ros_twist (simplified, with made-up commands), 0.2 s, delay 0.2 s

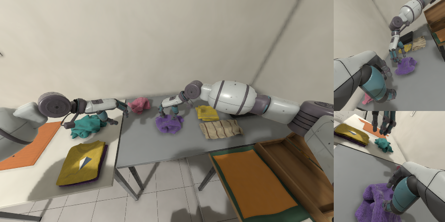R 719 -111 903, 3 7 -100, 45 89 8, 41, tips 22 27 153, 30 88 155, 6 89 154. L 658 157 994, 16 -27 -95, -47 82 -31, 40, tips 21 -28 153, 30 -88 155, 6 -88 154. Base. Head -10 42. Camera 213 -14 1415, 73 -13 -67, -17 -98 0

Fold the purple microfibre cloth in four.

right_twist: {linear: {x: 0.055, y: -0.125, z: 0.027}, angular: {x: -0.06, y: -0.01, z: 0.29}}
right_gripper: {position: 0.041}
right_thumb: {thumb_x: 0.000, thumb_y: 0.000, thumb_z: 0.000}
right_index: {index_x: 0.000, index_y: 0.000, index_z: 0.000}
right_middle: {middle_x: 0.000, middle_y: 0.000, middle_z: 0.000}
left_twist: {linear: {x: 0.000, y: 0.000, z: 0.000}, angular: {x: 0.00, y: 0.00, z: 0.00}}
left_gripper: {position: 0.040}
left_thumb: {thumb_x: 0.000, thumb_y: 0.000, thumb_z: 0.000}
left_index: {index_x: 0.000, index_y: 0.000, index_z: 0.000}
left_middle: {middle_x: 0.000, middle_y: 0.000, middle_z: 0.000}
cmd_vel: {linear: {x: 0.000, y: 0.000}, angular: {z: 0.00}}
head: {pan: 0.00, tilt: 0.00}
